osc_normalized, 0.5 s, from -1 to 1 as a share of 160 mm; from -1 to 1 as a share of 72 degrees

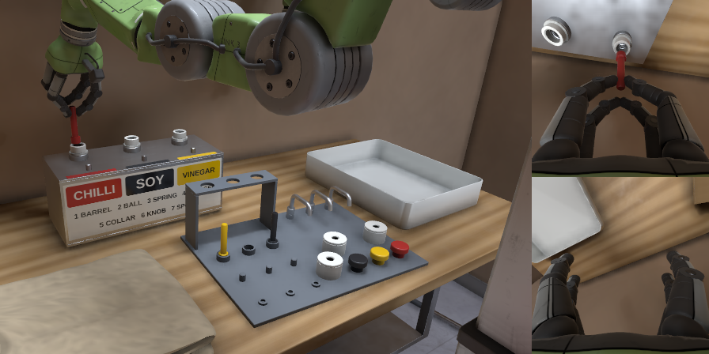R 717 -233 258, 0 0 -100, 39 92 0, 126, tips 18 -74 147, 18 74 147, -18 74 147, -18 -74 147. L 702 319 249, 41 7 -91, -16 99 1, 5, tips 18 11 146, 18 -10 146, -18 -5 145, -18 5 145. Base. Camera -247 537 501, 74 -55 -39, -57 -82 6

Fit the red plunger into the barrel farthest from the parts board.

[-0.004, -0.001, -0.001, 0.000, 0.000, 0.000, -1.00, 0.000, 0.000, 0.000, 0.000, 0.000, 0.000, 0.000, 0.000, 0.000, 0.000, 0.000, 0.000, 0.001, -0.004, -0.011, -0.001, 0.004, 0.001, 1.00, 0.000, 0.000, 0.000, 0.000, 0.000, 0.000, 0.000, 0.000, 0.000, 0.000, 0.000, 0.000, 0.000, 0.000, 0.000]
